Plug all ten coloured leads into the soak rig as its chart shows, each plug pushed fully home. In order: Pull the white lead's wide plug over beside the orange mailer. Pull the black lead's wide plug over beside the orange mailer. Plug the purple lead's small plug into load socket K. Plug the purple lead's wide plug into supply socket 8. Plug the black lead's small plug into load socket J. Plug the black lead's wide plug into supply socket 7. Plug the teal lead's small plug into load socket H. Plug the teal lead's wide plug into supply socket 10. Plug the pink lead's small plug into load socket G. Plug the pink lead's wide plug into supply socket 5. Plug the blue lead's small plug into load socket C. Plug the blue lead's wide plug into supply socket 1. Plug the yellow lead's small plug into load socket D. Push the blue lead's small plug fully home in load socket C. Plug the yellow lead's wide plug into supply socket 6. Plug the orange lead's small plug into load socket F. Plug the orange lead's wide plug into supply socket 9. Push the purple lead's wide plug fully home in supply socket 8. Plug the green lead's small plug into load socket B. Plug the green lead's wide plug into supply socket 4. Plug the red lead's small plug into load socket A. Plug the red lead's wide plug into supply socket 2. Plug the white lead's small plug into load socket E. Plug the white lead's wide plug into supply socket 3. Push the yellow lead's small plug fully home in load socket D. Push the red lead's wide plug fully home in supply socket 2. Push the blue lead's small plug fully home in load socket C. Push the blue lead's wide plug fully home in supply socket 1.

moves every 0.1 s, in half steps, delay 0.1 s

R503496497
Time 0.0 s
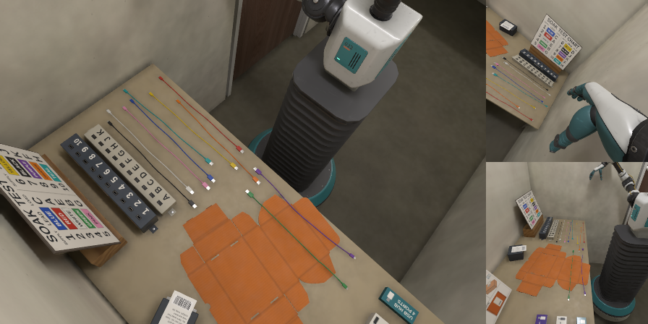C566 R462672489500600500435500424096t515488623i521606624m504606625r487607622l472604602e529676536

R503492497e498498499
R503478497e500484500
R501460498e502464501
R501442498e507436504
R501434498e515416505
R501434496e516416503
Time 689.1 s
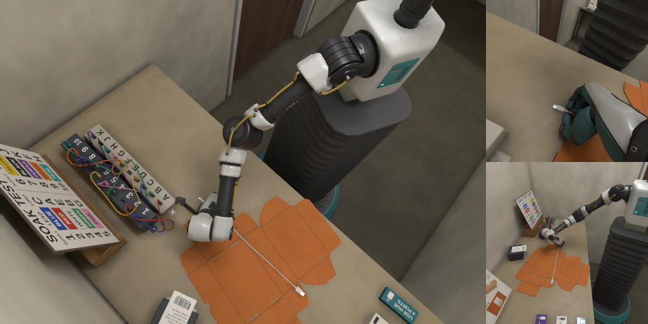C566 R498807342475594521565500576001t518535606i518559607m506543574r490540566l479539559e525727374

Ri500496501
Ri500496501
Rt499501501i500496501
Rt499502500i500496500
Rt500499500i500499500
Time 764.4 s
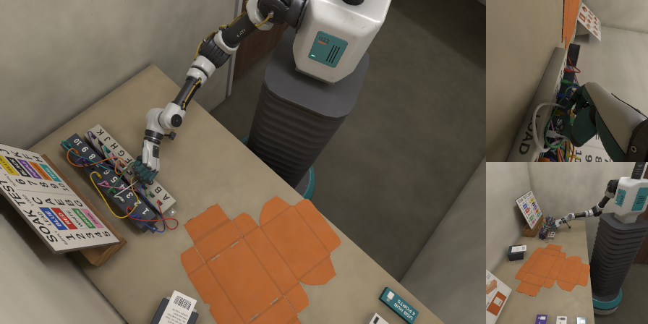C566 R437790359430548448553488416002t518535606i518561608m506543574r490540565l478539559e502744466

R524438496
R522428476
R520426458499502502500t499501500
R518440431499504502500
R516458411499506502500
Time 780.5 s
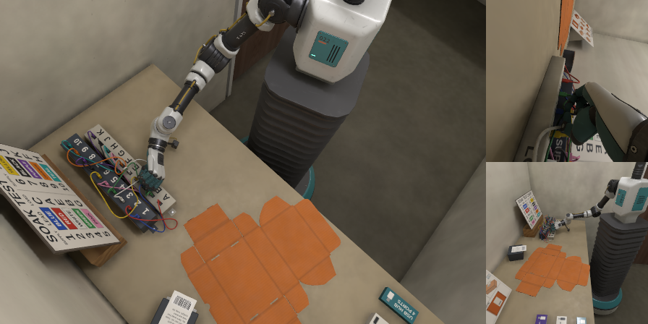C566 R442792351433544440558481421000t516539606i519553608m506544568r490540561l479540555e502744460

R503518502
R503520502m500500497r500501497l500501498
R503520502503502499500
hold
R503518502m500501498r500501499l500501499
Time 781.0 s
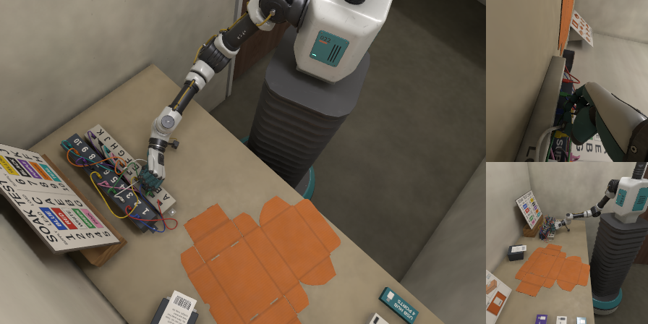C566 R442792351433543440558480421000t516539605i519554608m506544564r490541557l478541552e501744459

hold
hold
R504514500r500501499
R503508499
R504504498
R504500498i501490495r499501500
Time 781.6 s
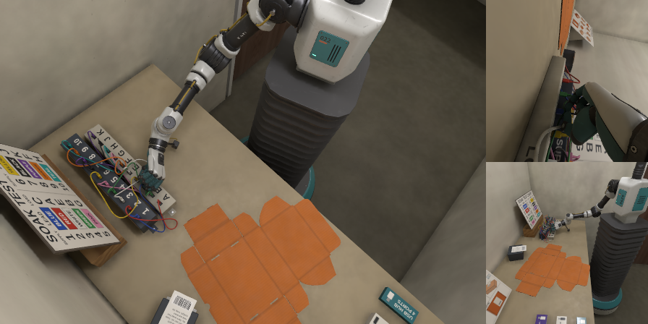C566 R442792351433544440558481421000t516539605i519554608m506545563r490542556l478542551e502745459

R505498496t502506498i501493497m500500502r500500501l501499501
Rt501501499i499499498m500498507r500499503l501499504
R506502502t500498500i495504499m500500508r500498508l500499505
R506496502t501497501i498505500m500501507r500499505l500499504
R510490504i498505500m500500506
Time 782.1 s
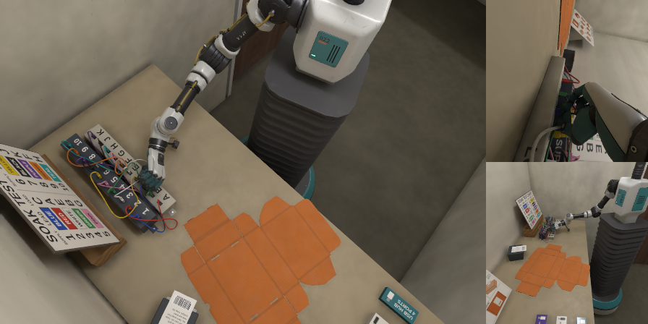C566 R442792351433545441558481421000t517538605i520554607m506543569r490541560l479540555e502745460

R513482509t501498501i499502500r500500502l500500502
R520472513m500500502l500500502
R524462515m500500501r500500502
R525448506500498500500r500500502
R524436496l501500501
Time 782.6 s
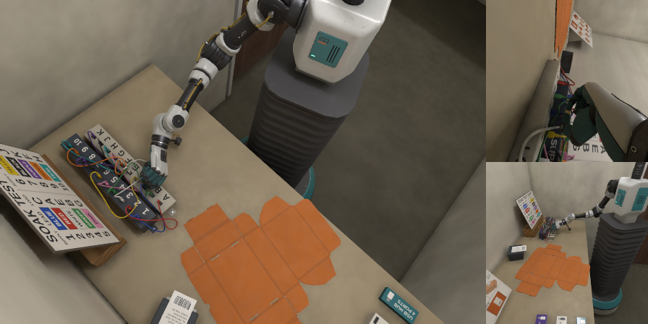C566 R445788353433545441558481421000t518536606i518558608m507544574r490541564l478540558e504745465

R521432482501500503500
R518436469502502504500
R515448443506506506500l500499501
R510460421509508508500
R513474402513510509500
